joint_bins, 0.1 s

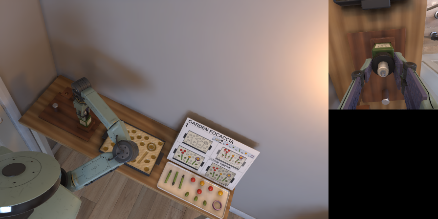R joints 42 118 -73 111 -58 94 162, 605 148 152, 0 0 -100, -100 -3 0, 40. Torso joints 618. Base. Camera 95 -355 1397, 54 11 -84, 49 -85 20

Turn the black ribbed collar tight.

128 128 128 128 128 128 129 73 128 128 128 128
